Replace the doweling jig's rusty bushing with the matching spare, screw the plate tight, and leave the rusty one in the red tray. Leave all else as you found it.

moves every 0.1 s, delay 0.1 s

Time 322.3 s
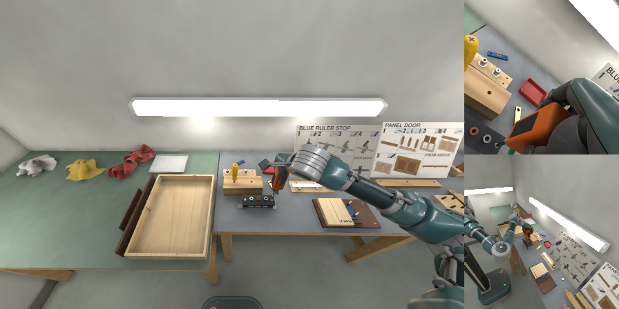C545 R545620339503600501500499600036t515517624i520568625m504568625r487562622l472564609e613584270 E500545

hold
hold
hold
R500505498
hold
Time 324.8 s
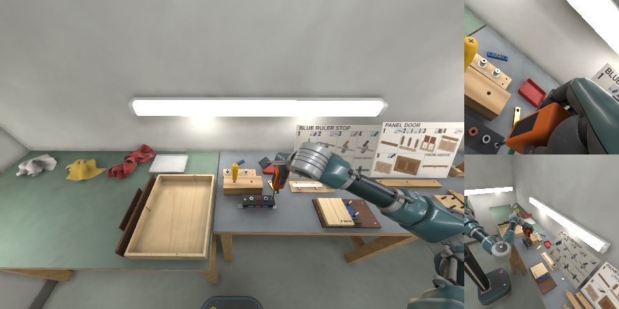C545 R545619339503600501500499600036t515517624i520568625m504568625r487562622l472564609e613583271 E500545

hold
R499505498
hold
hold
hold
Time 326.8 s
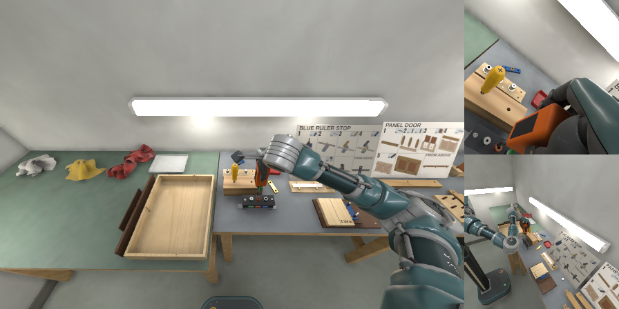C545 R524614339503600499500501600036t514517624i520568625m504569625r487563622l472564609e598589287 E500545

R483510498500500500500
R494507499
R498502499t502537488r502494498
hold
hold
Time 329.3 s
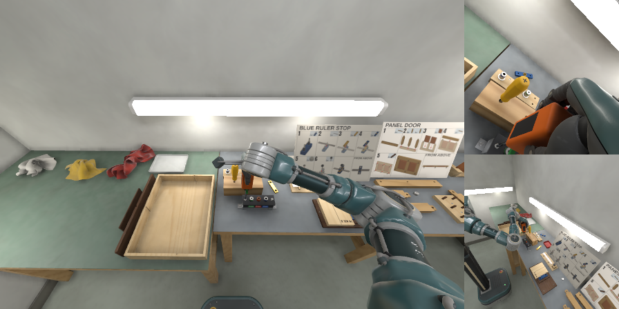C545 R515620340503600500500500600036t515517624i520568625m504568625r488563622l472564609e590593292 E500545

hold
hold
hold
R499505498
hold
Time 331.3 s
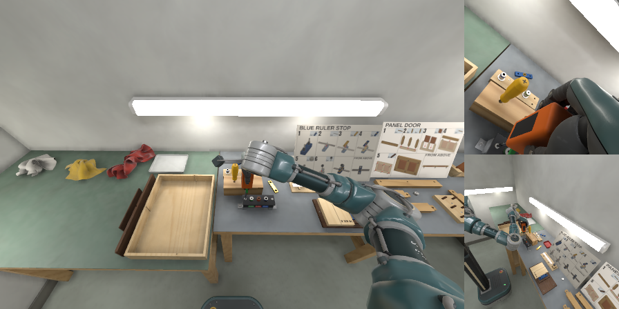C545 R515619340503600500500500600036t515517624i520568625m504568625r488563622l472564609e590592293 E500545

R499505498
hold
R499505498
hold
hold
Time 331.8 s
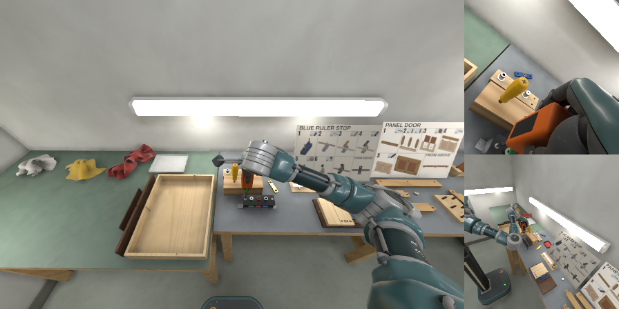C545 R515619340503600499500501600036t515517624i520568625m504568625r488563622l472564609e590592293 E500545

hold
R499505498t502537489m501490497r501495498
hold
hold
hold
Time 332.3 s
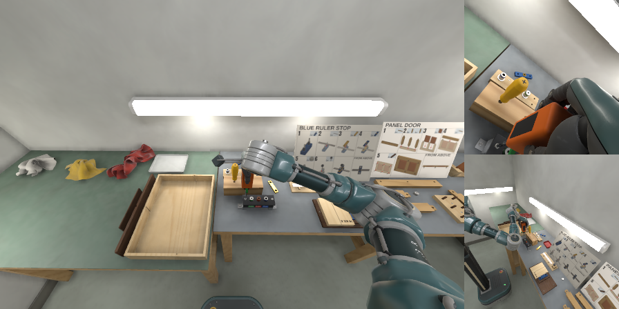C545 R515619340503600499500501600036t515517624i521568625m505568625r488563621l472564609e590592293 E500545

Rt502537488r501496499
hold
hold
hold
hold
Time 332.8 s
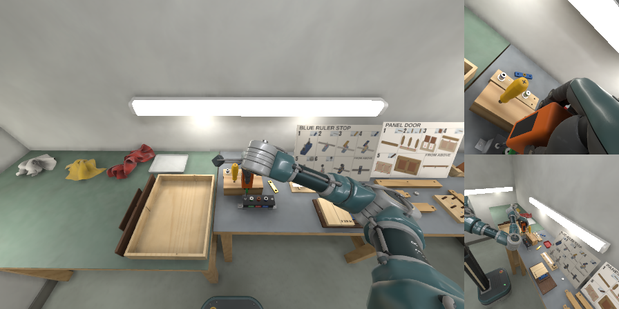C545 R515619340503600500500500600036t515517624i521568625m505569625r488563621l472564609e590592293 E500545

R499497498
R499490498
R500483502
R503480507
R508483519
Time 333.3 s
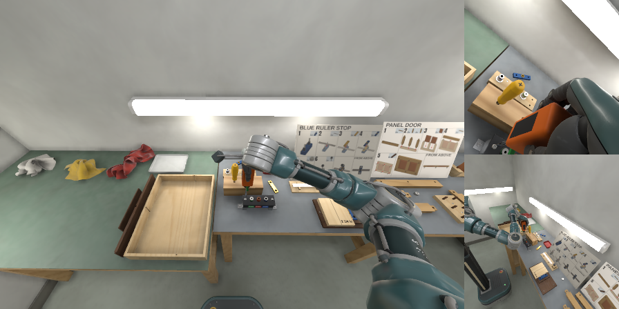C545 R515614340503600499500501600036t515517624i521568626m505569625r488563622l472564609e590591293 E500545

R513488531
R515491539500501500500
R516492539
R512499530
R508509519e503499498
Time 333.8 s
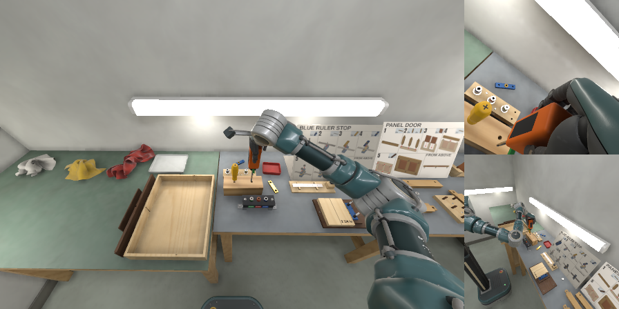C545 R523609358503600498501502600036t515517624i521568626m505569625r488563622l472564609e590586295 E500545

R503515509
R501516502
R499511498
R498503498501501500500
hold
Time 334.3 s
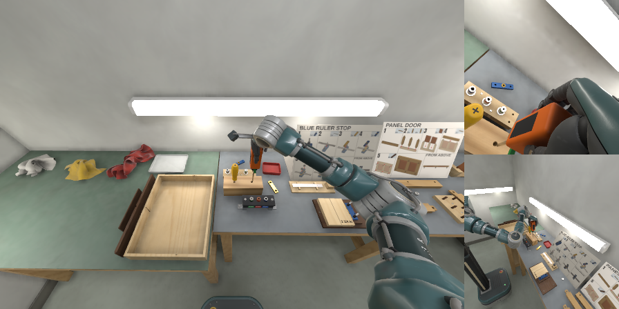C545 R525616362503600499501501600036t515517624i521568626m505569625r488563622l472564609e591588294 E500545

hold
R499502499501499500500
R500505500501499501500
R500507499
R499506499
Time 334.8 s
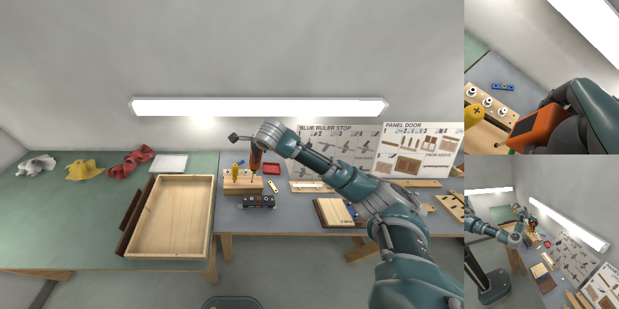C545 R525618363502600500500500600036t515517624i521568626m505569625r488563622l472564609e591589293 E500545

R499503499
hold
hold
R499507498
R499516498
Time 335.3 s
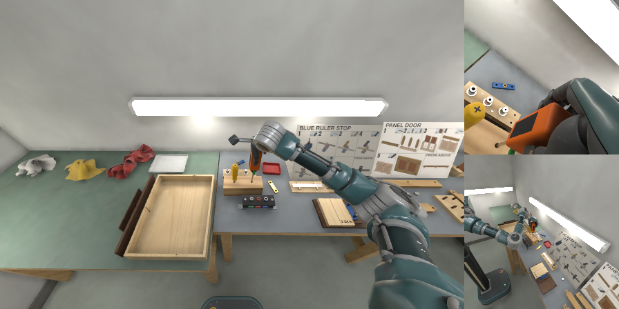C545 R525620363502600500501500600036t515517624i521568626m505569625r488563622l472564609e591590293 E500545

R499523499
R499526499
R498525498
R499519498
R499509499
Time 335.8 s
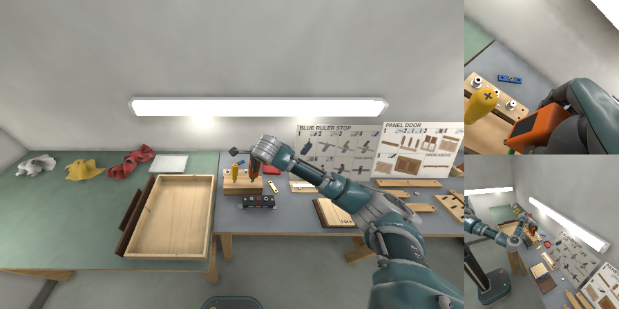C545 R524633362502600500501500600036t515517624i521568626m505569625r488563622l472564609e591595290 E500545

R499502499
Rm500489496
hold
R499500499t502528493i500484495m500491497r501496499
Rt500510499i500495499m500497499r500499500
Rt500499500i500501500m500501500r500501500
Rt500499500i499501500r500502500l500502500
Rt500499500i499502500m500502500r500502500l500503500
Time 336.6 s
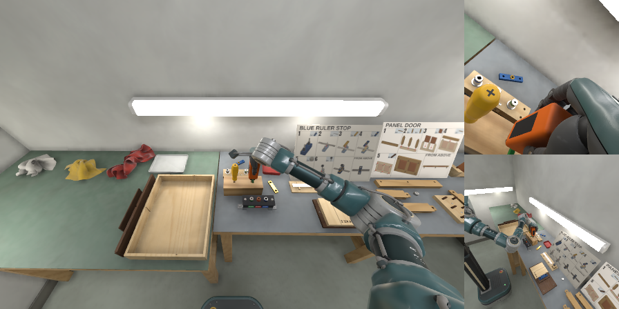C545 R525635363502600500501500600040t515515624i521569626m505570626r488564622l472564609e591596289 E500545

Rt500499500i500502500m500502500r500503500l500503500
Rt500496500i500507500m500506500r500506500l500507500
Ri500509500m500508500r500514500l500515500
Rt500499500r500511500
Rt500502500r500508500
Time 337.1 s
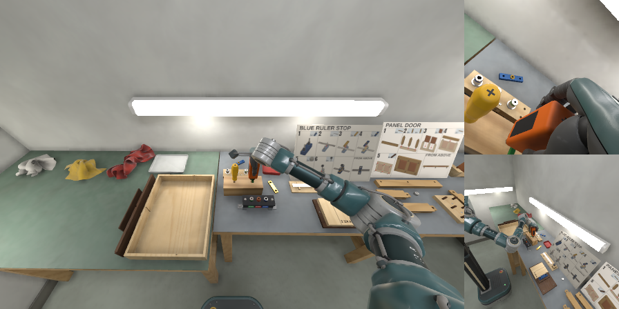C545 R525635363502600500501500600051t515511624i520578626m505577626r488575622l472577609e591596289 E500545

R499498498t500501500i500502500m499502500r500504500l500504500
R499490498t500499500i501503500m499503500r500504500l500504500
R499479499e503489505
R499468499
R499462497t500498500i500502500m500502500r500502500l500502500
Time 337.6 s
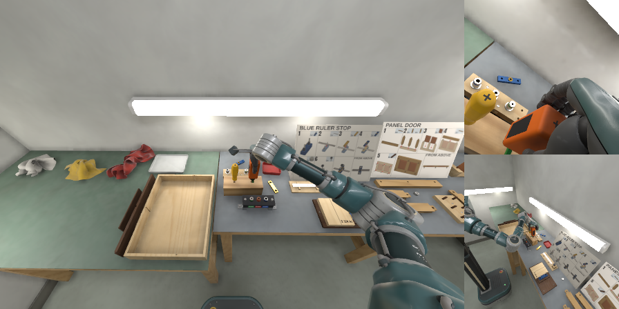C545 R525629362502600500501500600055t515512624i521582626m504582626r488582622l472585609e591594290 E500545

R498467486t500497500i500503500m500504500r500503500l501501500
R497477472500499500500l501501500
R496489461500499501500l500502500
R495497456
R496501463e511501489
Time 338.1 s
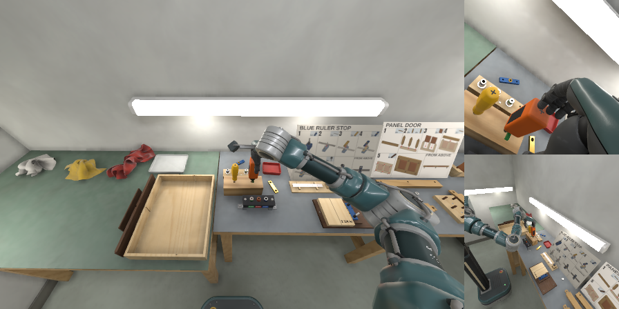C545 R524617350501600501500499600061t515509624i521585626m504585626r487585622l473588609e595590290 E500545

R497502474
R497501486
hold
hold
hold
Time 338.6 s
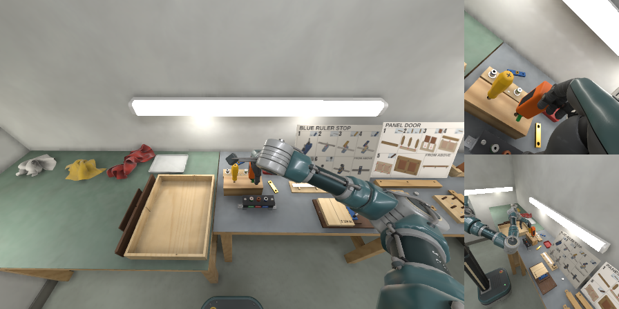C545 R523617341501600500500500600062t515509624i521585626m504585626r487585622l472588609e597591287 E500545

Ri500501500
Rt516506501i500510499m500504500r500501500
Rt543530494i502528493m500516501r499511500l499503499
Rt553555477i504547480m500540496r498529496l495512495
Rt535570460i505544475m501556482r496547484l492521489
Rt500566455i503524483m501546476r496542479l491526482
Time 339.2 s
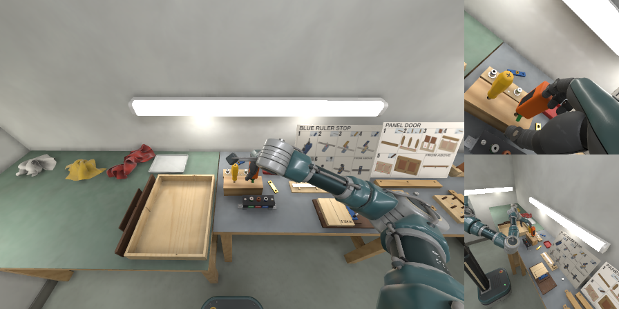C545 R523617341501600500500500600059t559536619i523615618m503606627r486599622l471593608e597591287 E500545

Rt483543471i501508492m501524482r498524485l493522482
Rt489517487i501504495m500504496r499510491l497509492
Rt494503500i501499501m500490509l499503497
Rt495492511i502491509m500448523r501476515l500491507
Rt488485516i502476519m501404499r505422514l505458517
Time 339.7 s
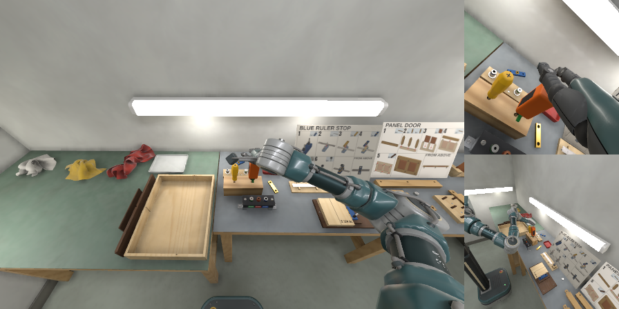C545 R523617341501600500500500600028t560601575i527641599m504647608r483642600l461620589e597591287 E500545

Rt479481515i501473518m501408456r507400475l514424496
Rt480487508m500447442r505430441l515431461
Rt487490505i500491504m500487463l519468451
Rt494497501l506495473
Rt498497500m500500494r500500495l500500492
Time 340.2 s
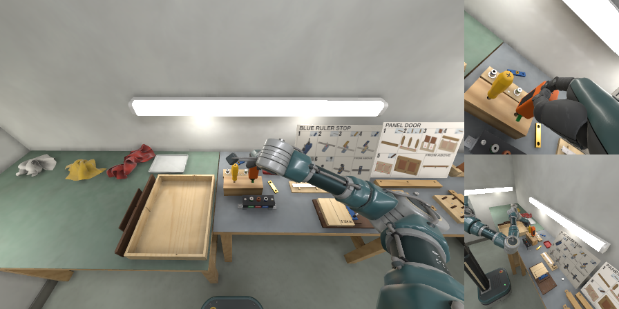C545 R523617341501600500500500600000t535581594i529611621m505539571r490537564l479537565e597591287 E500545

R499501499t500499500m500501495r500500498l500500498
R501507497502500501500t500499500l500500498
R503516493504500501500l500500498
R505528489506500500500
R506537487508500500500l500501499
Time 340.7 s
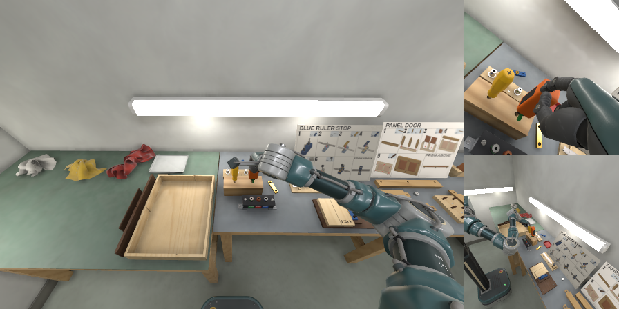C545 R524621340500600503500497600000t533579595i529610621m505540564r490537559l478537556e599592284 E500545

R507542486509500500500l500501499
R507543485510500500500e513513470
R506540486511500500500e510511472
R505536488510500500500e507511475
R504532493506500500500e503510482
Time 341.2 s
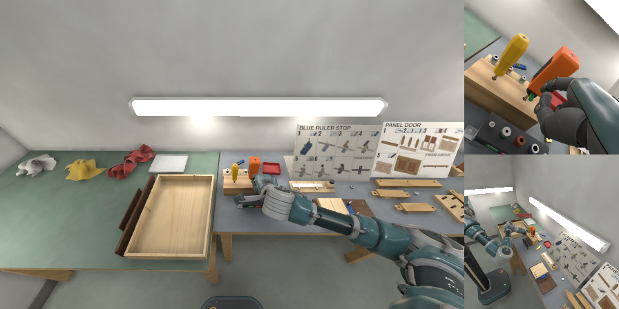C545 R528642334500598520500480598000t533578595i529610621m505540564r490537559l478538555e605600269 E500545

R502529499503500500500e500508490
R501523505
R499517506
R499508504
hold
